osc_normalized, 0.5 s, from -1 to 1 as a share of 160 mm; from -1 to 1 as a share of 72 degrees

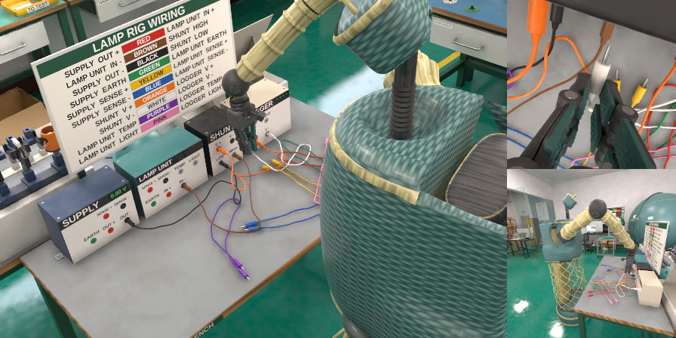R 701 -329 893, -11 2 -99, -20 -98 0, 13. Base. Camera -321 911 2064, 50 -61 -62, -81 -58 -8

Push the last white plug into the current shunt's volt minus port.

[0.166, -0.027, 0.004, 0.001, 0.007, 0.000, 0.99, 0.000, 0.000, 0.000]
